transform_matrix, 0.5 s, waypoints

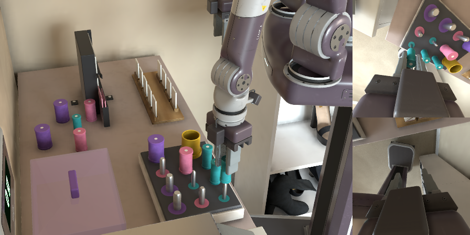R 258 -114 1022, -1 0 -100, 34 -94 0, 56. L 252 350 926, -1 -1 -100, 64 -77 0, 25. Base. Camera 311 1203 1616, 5 -83 -56, -100 -6 0
right matrix: 0.939 0.343 -0.010 0.258 0.343 -0.939 -0.002 -0.114 -0.010 -0.001 -1.000 1.022; gripper: 0.056
left matrix: 0.769 0.639 -0.012 0.252 0.639 -0.769 -0.006 0.350 -0.013 -0.003 -1.000 0.926; gripper: 0.025
base: 0.000 0.000 0.000

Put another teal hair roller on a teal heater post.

right matrix: 0.939 0.343 -0.013 0.258 0.343 -0.939 -0.006 -0.114 -0.014 0.001 -1.000 1.022
left matrix: 0.770 0.638 -0.011 0.252 0.638 -0.770 -0.005 0.350 -0.011 -0.003 -1.000 0.876; gripper: 0.015
